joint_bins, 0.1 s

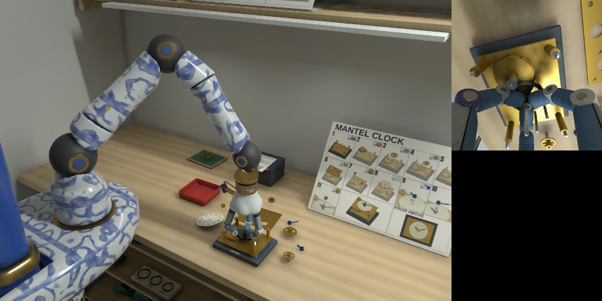R joints 25 43 -32 112 38 35 -39, 333 -334 44, 0 -1 -100, 73 -69 1, 6, tips 0 -11 132, 10 5 132, -10 5 132. Torso joints 559. Base. Camera -446 -791 766, 74 50 -45, 56 -83 0

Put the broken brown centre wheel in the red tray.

127 127 127 128 127 129 129 0 128 128 128 128 128 128 128 128 128 128 128 128 128
